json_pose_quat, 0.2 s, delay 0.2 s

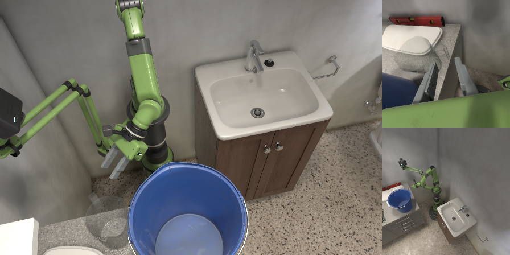R 130 -343 1076, -21 -74 -64, -95 30 -4, 38. Camera 587 -599 1906, -33 50 -80, 85 53 -1
{"arm": {"position": [0.130, -0.343, 1.076], "rotation": [0.331, 0.529, -0.736, 0.263], "gripper": 0.038}}

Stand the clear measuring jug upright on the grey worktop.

{"done": true}
